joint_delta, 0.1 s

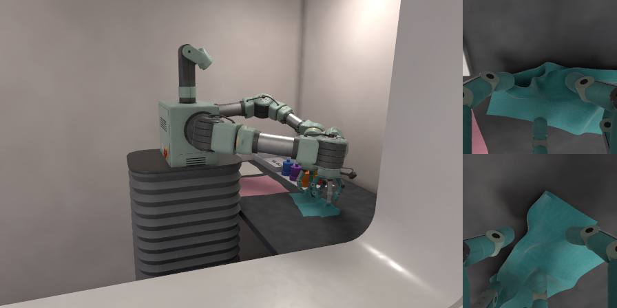R joints 83 38 -88 95 -130 107 25, 526 -205 927, 0 0 -100, -100 3 0, 62, tips 0 -39 146, 34 19 147, -34 19 146. L joints 100 -7 -118 67 -91 79 -17, 530 -86 924, 1 0 -100, 47 -88 1, 63, tips 0 39 146, 34 -20 146, -34 -20 146. Torso joints 389. Base. Camera -227 -1183 1396, 33 91 -24, 94 -34 1

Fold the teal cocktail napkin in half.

R542519499522522529464500t500500501i500500500m500500500 L534510512515513525473501t500500501i501500500m500501500 B500500500
